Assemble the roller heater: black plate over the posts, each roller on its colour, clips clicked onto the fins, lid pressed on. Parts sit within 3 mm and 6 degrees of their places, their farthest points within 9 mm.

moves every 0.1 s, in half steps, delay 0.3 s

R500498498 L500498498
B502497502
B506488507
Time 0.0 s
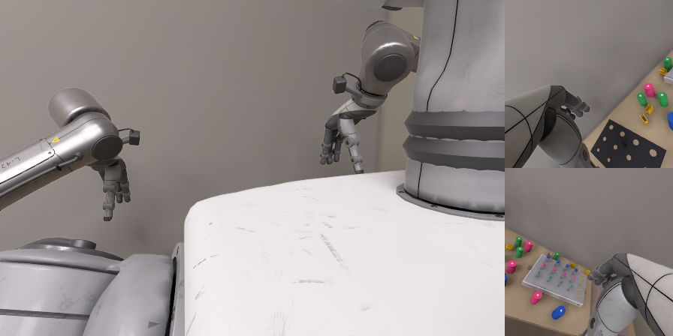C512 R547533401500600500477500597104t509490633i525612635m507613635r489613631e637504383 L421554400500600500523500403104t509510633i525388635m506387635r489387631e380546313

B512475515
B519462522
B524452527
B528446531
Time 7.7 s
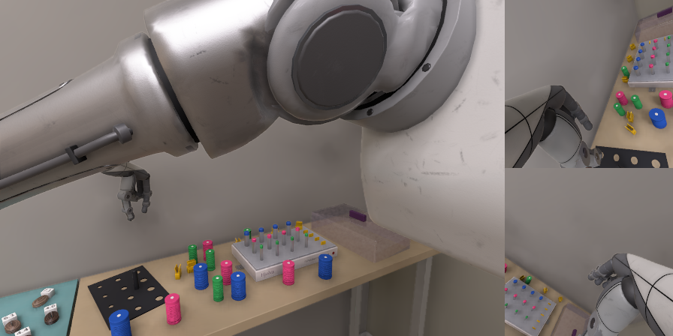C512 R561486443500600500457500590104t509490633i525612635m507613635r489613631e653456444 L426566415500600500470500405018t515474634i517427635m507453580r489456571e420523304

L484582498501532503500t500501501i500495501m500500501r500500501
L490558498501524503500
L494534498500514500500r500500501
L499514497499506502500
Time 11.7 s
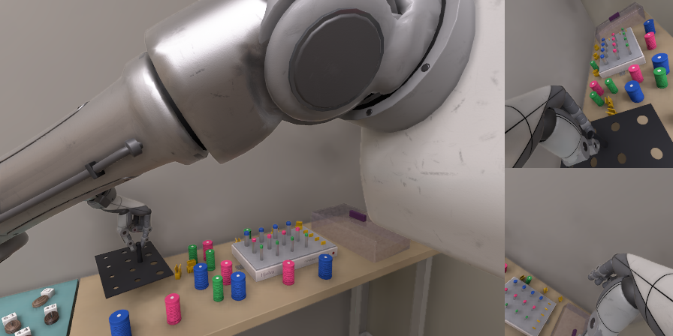C512 R561486443500600500457500590104t509490633i525612635m507613635r489613631e653456444 L425585417499600500443500418000t517462634i517439635m507452568r489455561e423529312

L600494541500462500500t504471487i504528486
L600494541502460501500t504471486
L600492541502460501500t504471486
L600494541500462500500t504471487
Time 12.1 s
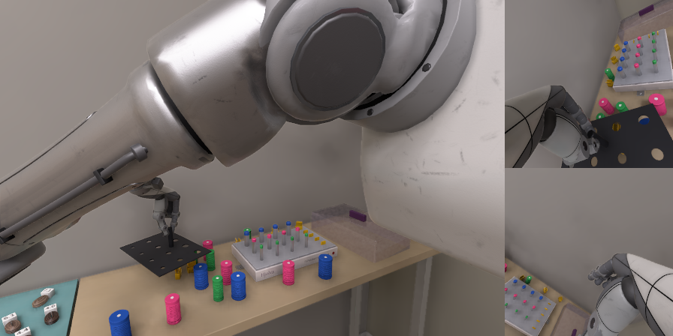C512 R561486443500600500457500590104t509490633i525612635m507613635r489613631e653456444 L444580425500600500466500406000t517461634i517439635m507451567r489453560e427536315

L600494541500462500500t503472487
L598494540500462500500t503471487
L598492540502462501500t503471487
L598492540500462500500t503471487
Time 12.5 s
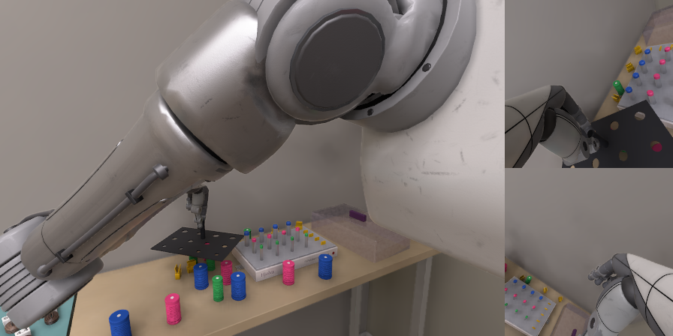C512 R561486443500600500457500590104t509490633i525612635m507613635r489613631e653456444 L464579434500600500493500400000t517460633i517439635m507451567r489453560e437548326

L600494541500460500500t503471487
L598494540499460502500t503471487
L598494540499462502500t503471487
L593498538499464502500t503471487
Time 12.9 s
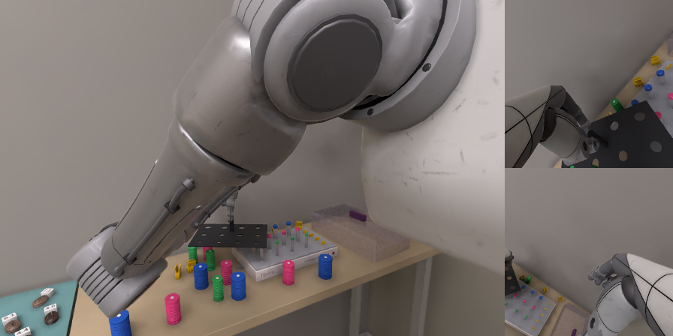C512 R561486443500600500457500590104t509490633i525612635m507613635r489613631e653456444 L484578442501600500520500402000t517460633i517439635m507451567r489453560e453557342

L585502535500468500500t503471487e573488571
L567506525502474501500t503471487e540478555
L540510514502484501500t503471487e517478537
L517510505500492500500t503471487e508488518
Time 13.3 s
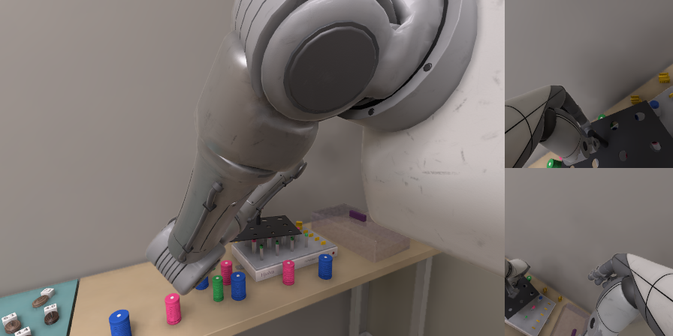C512 R561486443500600500457500590104t509490633i525612635m507613635r489613631e653456444 L503578451500600500546500411000t517460633i517439635m507451567r489453560e473561358

Lt503471487
Lt503471487
Lt503471487
Lt503471487
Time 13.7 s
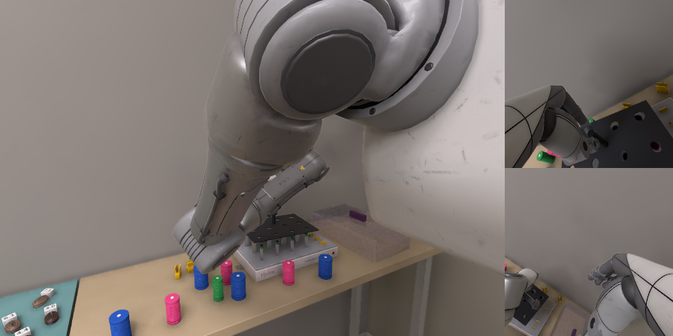C512 R561486443500600500457500590104t509490633i525612635m507613635r489613631e653456444 L513580455499600500557500418000t517460633i517439635m507451567r489453560e479558366

L499498497t503471487
Lt503471487
L497500497t503471487
Lt503471487
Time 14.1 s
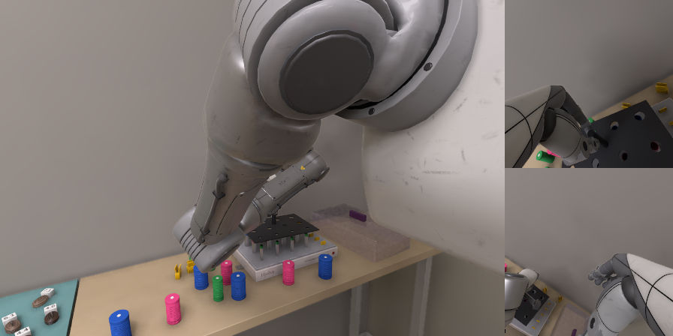C512 R561486443500600500457500590104t509490633i525612635m507613635r489613631e653456444 L514580455500600500557500418000t517460633i517439635m507451567r489453560e479558366

L497498497t503471487
Lt503471487
Lt503471487
L500498496500498500500t503471487
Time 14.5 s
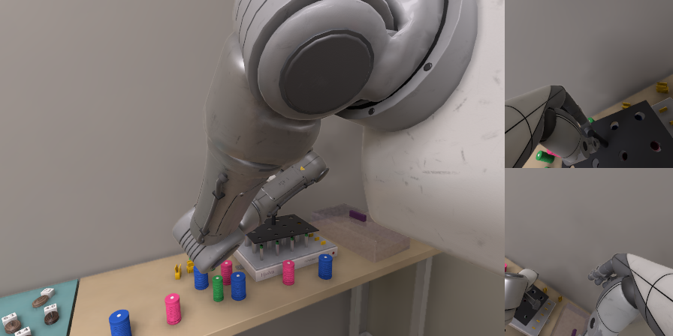C512 R561486443500600500457500590104t509490633i525612635m507613635r489613631e653456444 L513580455500600500557500418000t517460633i517439635m507451567r489453560e478558366

L498498495502492501500t503471487e493492506
L496502494504486502500t503471487e485486509
L496514494504488502500t502471487
L496530494t502471487
L497540497t502471487
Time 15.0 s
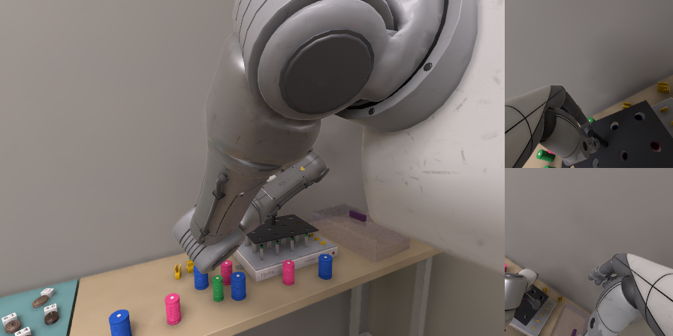C512 R561486443500600500457500590104t509490633i525612635m507613635r489613631e653456444 L513580455500600500559501419000t517460633i517439635m507451567r489453560e478557366

L499542497t502471487
L499542497t502471487e502508490
L499540497t502471487e499506491
L499530497t502471487e500504494
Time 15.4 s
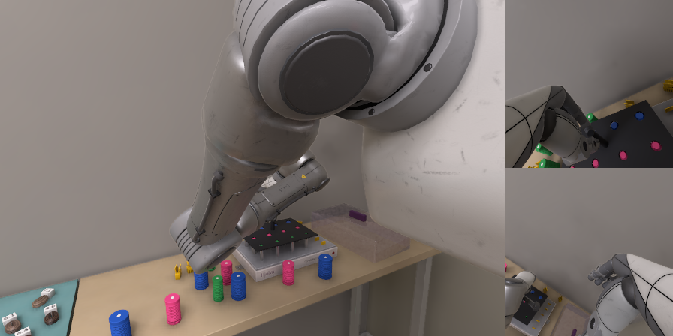C512 R561486443500600500457500590104t509490633i525612635m507613635r489613631e653456444 L512586455499600502563502423000t517460633i517439635m507451567r489453560e477558365

L500520496t502471487e502504496
Lt502471487
L499502497t502471487
Lt502471487
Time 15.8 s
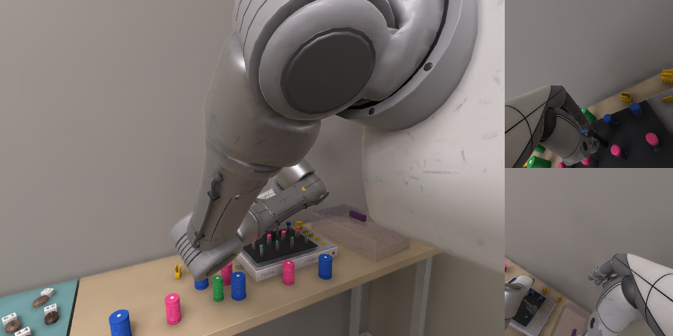C512 R561486443500600500457500590104t509490633i525612635m507613635r489613631e653456444 L512594455499600502563502423000t517460633i517439635m507451567r489453560e478560363

Lt502471487
Lt501479492i504520491
Lt500494498i501506498
L499500497t500501500i499500500
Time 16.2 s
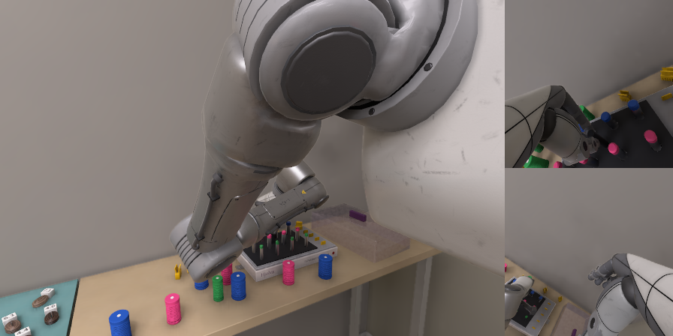C512 R561486443500600500457500590104t509490633i525612635m507613635r489613631e653456444 L513596455499600502563502422000t517460633i517439635m507451567r489453560e478560363

Li498500500
Li499499500
Lt500501500
Lt500503499i499497499
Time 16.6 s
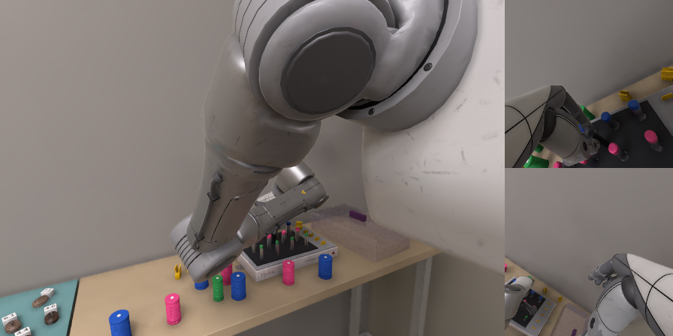C512 R561486443500600500457500590104t509490633i525612635m507613635r489613631e653456444 L512596455499600502563502423001t517462634i518438635m507451567r489453560e478560362

Lt499506500i499495499m500500502r500502504
L499496497i499494500m500502508r500503507
L500492496i499497501m500501506r500503507
L499486497t500501501i500499501m500501508r500501506
L499472497500506500500m500500505r500500504
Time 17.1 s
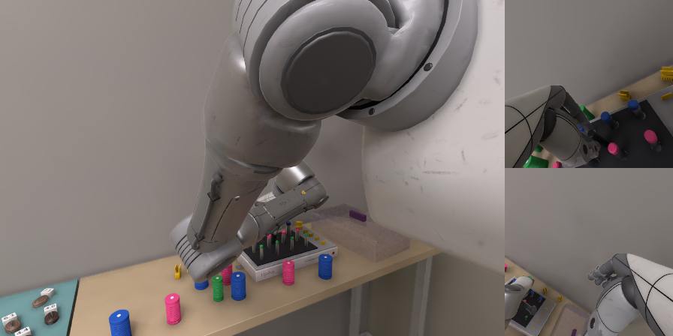C512 R561486443500600500457500590104t509490633i525612635m507613635r489613631e653456444 L512596455499600502563502422008t516466633i517433634m507451568r489455562e478560362

L497456501500512500500m500500506r500500503
L489440506500522500500m500500502
L476434516498530499500m500500502r500500501
L457450532498536499500e442454515
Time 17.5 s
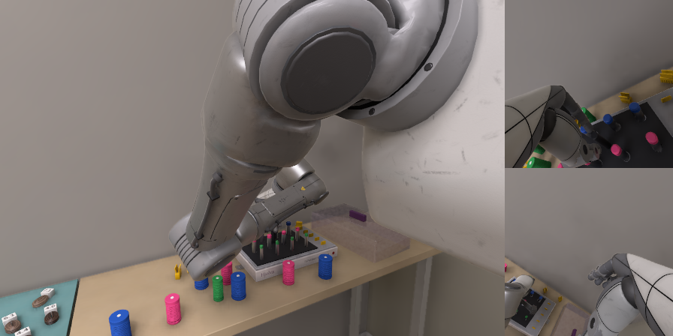C512 R561486443500600500457500590104t509490633i525612635m507613635r489613631e653456444 L512592455499600502561502421010t515468634i517431636m507453577r489456570e477560363

L442480547498536499500e440452510
L430514556499534497500
L431538554501534498500
L443558544501532498500
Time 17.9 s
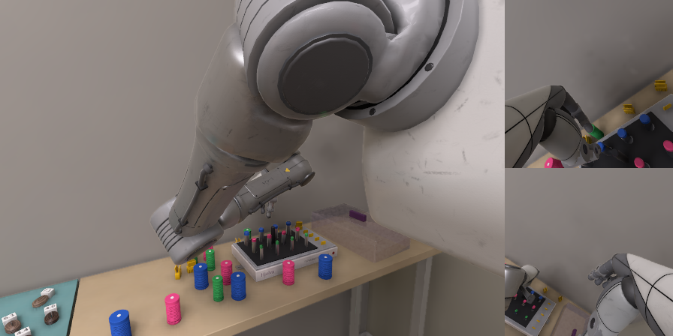C512 R561486443500600500457500590104t509490633i525612635m507613635r489613631e653456444 L507582460499600501543501410010t515468634i517431636m507453580r489456571e469553365

L460562529500528500500
L479552515500520500500
L490534503503512499500
L497518497
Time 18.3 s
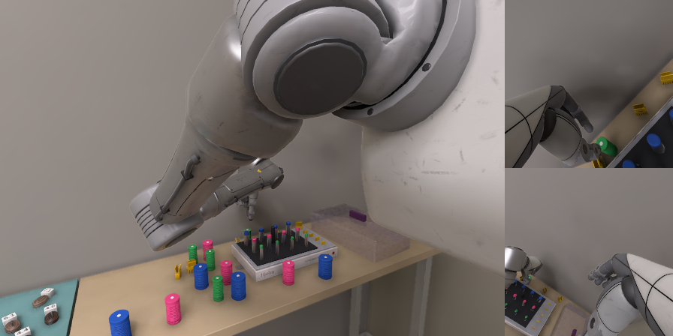C512 R561486443500600500457500590104t509490633i525612635m507613635r489613631e653456444 L494590470500600499521499402010t515468634i517431636m507453580r489456571e461547366

hold
hold
hold
Lt499503500i499496500
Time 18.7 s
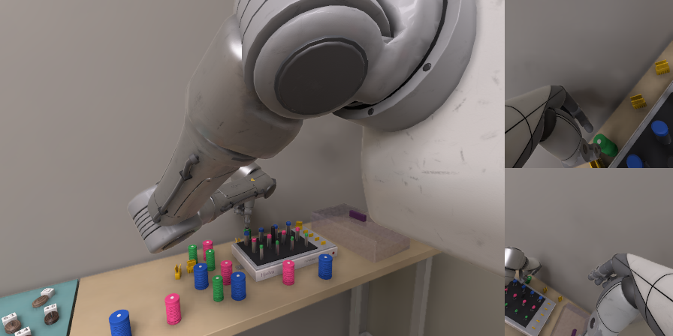C512 R561486443500600500457500590104t509490633i525612635m507613635r489613631e653456444 L492597472500600500513500401010t515468634i517431636m507453580r489456571e460547365

Lt499507500i500493500
Lt499508500i500492500
hold
hold
hold
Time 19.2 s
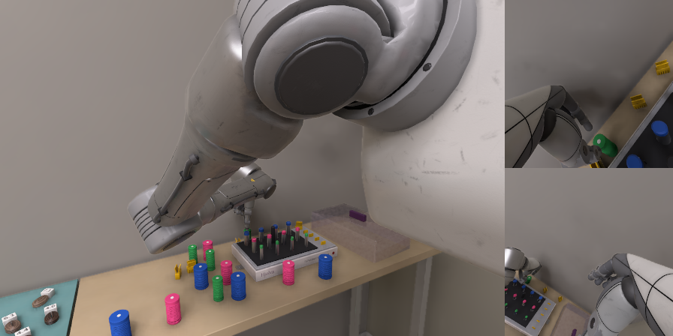C512 R561486443500600500457500590104t509490633i525612635m507613635r489613631e653456444 L492597472500600500514500401016t515472634i517426636m507453580r489456571e460548364

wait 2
L499502497
L501508498
L501518498
L499528497
L499530497
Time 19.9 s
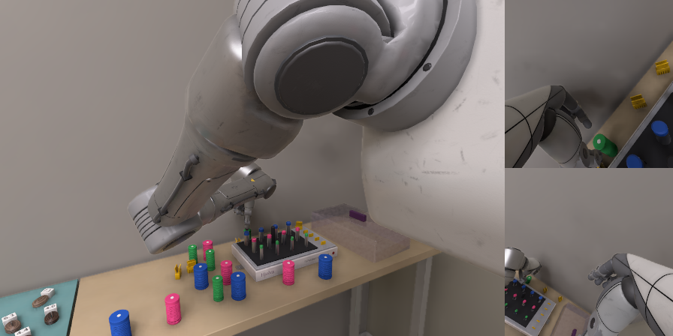C512 R561486443500600500457500590104t509490633i525612635m507613635r489613631e653456444 L492597472500600500514500401022t514476634i517422636m507453580r489456571e460548364

L501524498
L499512497
hold
hold
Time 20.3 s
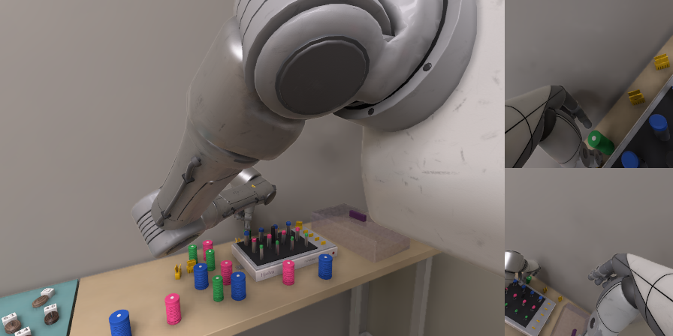C512 R561486443500600500457500590104t509490633i525612635m507613635r489613631e653456444 L492602472500600500514500401022t514476634i517422636m507453580r489456571e462549364

hold
L501500498t501496500i500502500
L501502498t501494500i500505500
Lt501494500
Lt501495500i500505500
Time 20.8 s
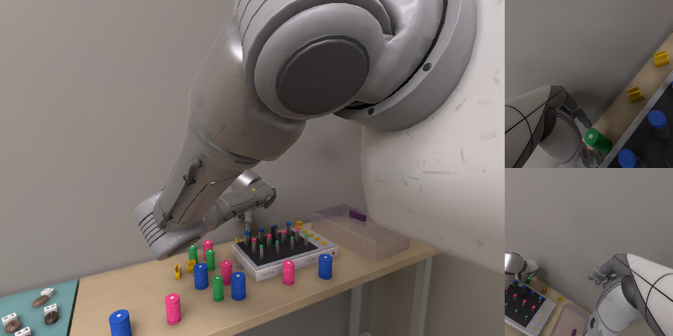C512 R561486443500600500457500590104t509490633i525612635m507613635r489613631e653456444 L492604472500600500514500401022t514476634i517422636m507453580r489456571e463550364

Lt501496500i500505500
L500496496t501496500i500505500
L500488496t501496500i500506500
L499476497500502500500t500497499i500505499e490484509
